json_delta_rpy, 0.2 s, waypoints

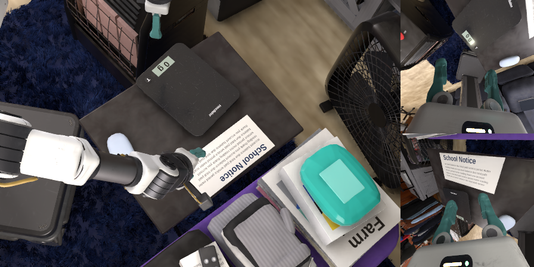R 596 -84 793, 31 46 -83, -33 -77 -55, 40. L 473 204 887, 0 0 -100, 0 -100 0, 72. Camera 592 -464 1929, 1 37 -93, 99 15 7

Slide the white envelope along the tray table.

{"right": {"position": {"x": 36.0, "y": 35.6, "z": -74.3}, "rotation": {"roll": 19.3, "pitch": -5.0, "yaw": -15.0}}, "left": {"position": {"x": 0.1, "y": 0.1, "z": 0.2}}}
